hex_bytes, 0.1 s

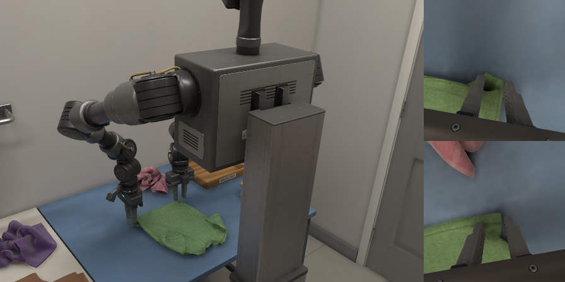R -98 923 1464, 0 100 0, 79 0 61, 29. L -269 924 1302, 2 100 1, -62 0 78, 28. Base. Camera 1755, 2 41 91, 100 -4 0

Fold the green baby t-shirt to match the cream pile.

80280080E800800800BBF7FF8058167F77EE8A5BDD800800800
